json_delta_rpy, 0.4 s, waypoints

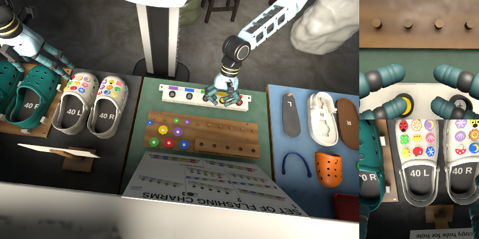R 464 -210 240, 0 0 -100, 0 100 0, 112, tips 19 -66 131, 19 66 131, -19 66 131, -19 -66 131. L 393 338 52, 48 3 -88, 5 -100 0, 23, tips 19 20 109, 19 -20 109, -19 -19 109, -19 19 109. Base. Camera 735 189 710, -36 0 -93, -15 99 6

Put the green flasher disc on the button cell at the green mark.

{"right": {"position": {"x": 1.3, "y": -0.3, "z": -0.7}, "rotation": {"roll": 0.1, "pitch": 0.0, "yaw": 0.0}}, "left": {"position": {"x": 98.5, "y": -143.8, "z": -7.2}, "rotation": {"roll": -0.2, "pitch": 7.9, "yaw": 0.1}, "thumb": {"thumb_x": 0.0, "thumb_y": -0.8, "thumb_z": 0.1}, "index": {"index_x": 0.0, "index_y": -0.3, "index_z": 0.1}, "middle": {"middle_x": 0.0, "middle_y": -0.1, "middle_z": -0.1}, "ring": {"ring_x": 0.0, "ring_y": 0.1, "ring_z": -0.1}}, "base": {"forward": 0.0, "left": -0.1, "turn_left": 0.0}}
